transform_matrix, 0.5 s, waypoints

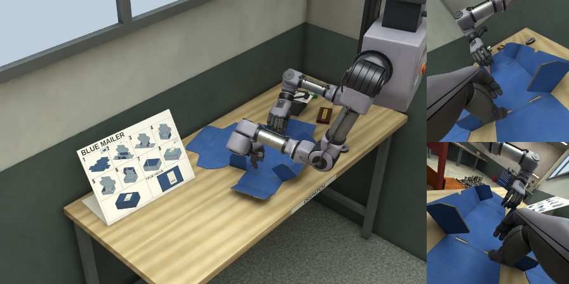R 433 -129 67, -9 18 -98, 7 98 18, 30, tips 15 25 124, 22 69 125, 5 70 125, -13 68 122, -33 68 109. L 432 121 66, -8 -18 -98, -7 98 -17, 29, tips 15 -25 125, 22 -69 126, 5 -70 126, -13 -68 122, -33 -69 110. Base. Camera -286 1792 1451, 39 -71 -58, -88 -48 -1
right matrix: -0.993 0.072 -0.089 0.433 0.054 0.982 0.181 -0.129 0.100 0.175 -0.979 0.067; gripper: 0.030; thumb: 0.015 0.025 0.124; index: 0.022 0.069 0.125; middle: 0.005 0.070 0.125; ring: -0.013 0.068 0.122; little: -0.033 0.068 0.109
left matrix: -0.994 -0.070 -0.085 0.432 -0.054 0.982 -0.179 0.121 0.096 -0.174 -0.980 0.066; gripper: 0.029; thumb: 0.015 -0.025 0.125; index: 0.022 -0.069 0.126; middle: 0.005 -0.070 0.126; ring: -0.013 -0.068 0.122; little: -0.033 -0.069 0.110
base: 0.000 0.000 0.000

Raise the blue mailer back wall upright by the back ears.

right matrix: -0.993 0.072 -0.088 0.497 0.055 0.982 0.182 -0.130 0.100 0.176 -0.979 0.071; gripper: 0.031; index: 0.023 0.069 0.125; middle: 0.005 0.069 0.125; ring: -0.013 0.069 0.122; little: -0.032 0.070 0.110
left matrix: -0.994 -0.071 -0.084 0.497 -0.055 0.982 -0.179 0.126 0.095 -0.174 -0.980 0.070; gripper: 0.030; thumb: 0.015 -0.024 0.125; index: 0.023 -0.069 0.126; ring: -0.013 -0.070 0.122; little: -0.033 -0.070 0.110
